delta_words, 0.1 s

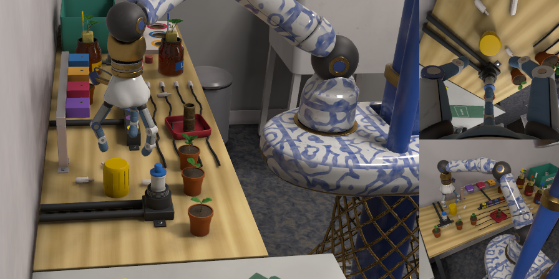R -135 626 1187, 0 100 -1, 92 0 40, 80, tips 0 -49 147, 41 24 146, -42 24 146. Camera 761, 2 46 89, 100 -5 0

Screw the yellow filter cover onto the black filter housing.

R left 21 down 23 away 15 tipaway 0 open 3t500499500i502501500m498501500
